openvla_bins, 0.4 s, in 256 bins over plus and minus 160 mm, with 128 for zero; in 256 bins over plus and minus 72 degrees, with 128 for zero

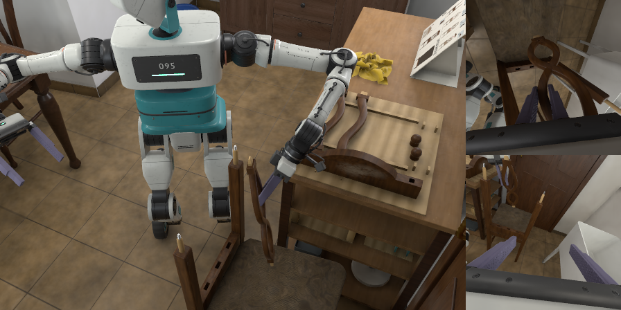R -533 36 1148, 70 72 3, -43 45 -78, 128. L 86 133 1270, -49 76 43, -20 38 -90, 24. Base. Camera 1880, -3 -69 -73

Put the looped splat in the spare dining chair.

128 128 128 128 128 128 255 64 156 154 147 133 147 1 128 128 128
